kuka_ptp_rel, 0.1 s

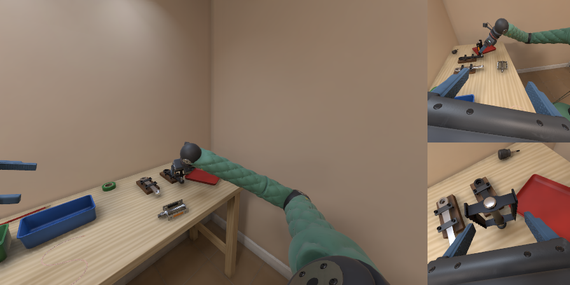R joints 37 62 -22 122 -139 91 -128, 755 -474 901, 67 -22 -71, -31 -95 0, 95. L joints 68 40 -46 109 122 -64 129, 704 25 1075, -13 -93 -34, -94 23 -25, 110. Torso joints 479. Camera 127 -68 1284, 67 -68 -30, -71 -70 1

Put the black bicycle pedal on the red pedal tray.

R: PTP_REL {A1 0.38, A2 -0.29, A3 -0.24, A4 -0.53, A5 -0.12, A6 0.03, A7 -0.15}
